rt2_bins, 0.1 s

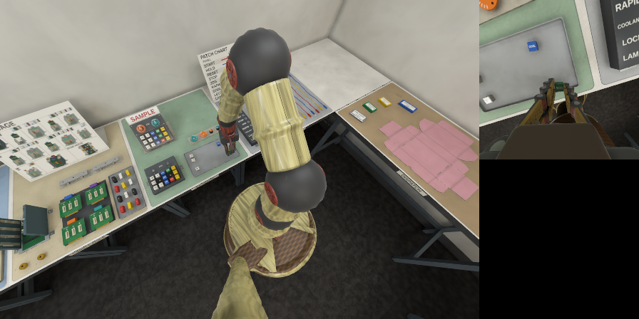R 431 -102 62, 0 -1 -100, -41 -91 0, 19. Camera 26 151 885, 36 -28 -89, -62 -79 0

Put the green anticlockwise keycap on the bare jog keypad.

0 130 138 134 129 129 158 229
